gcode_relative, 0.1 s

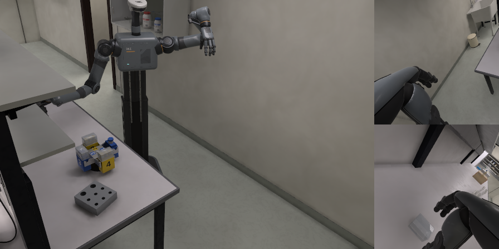R 252 -674 175, 1 0 -100, -72 -69 -1, 72, tips 17 2 124, 28 91 125, 6 91 125, -13 40 66. L 504 337 657, 0 0 -100, -100 0 0, 96, tips 17 13 122, 29 -106 123, 6 -107 125, -18 -107 121. Base. Camera 2167 -374 1238, -79 30 -53, 32 95 6

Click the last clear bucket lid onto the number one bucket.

T1 G91 G1 X-13.4 Y-7.3 Z-19.1 A0.1 B0.0 C-2.8 S72.7
